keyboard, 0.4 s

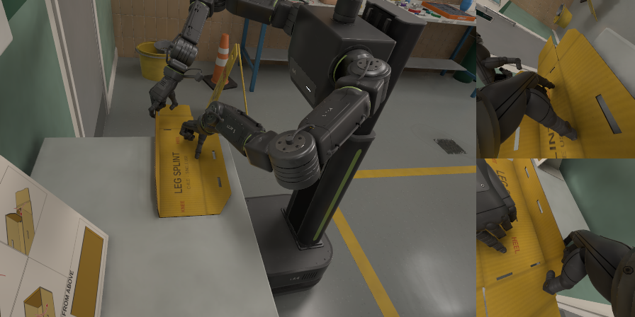R -150 597 884, 6 100 8, -67 9 -74, 30, tips 13 13 91, 11 78 93, 5 33 59, -9 34 55, -18 33 50. L -56 649 798, -28 95 -14, 45 1 -89, 62, tips 14 12 103, 15 -87 104, 5 -37 62, -8 -34 56, -18 -33 50. Base. Camera 1460, 10 65 76, 99 -15 0

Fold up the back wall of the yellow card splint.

R> d24 f16 w6 k4 q6 j3 x12 index 1 -5 -4 middle 0 0 1 L> x15 thumb -2 -1 0 index -1 -1 0
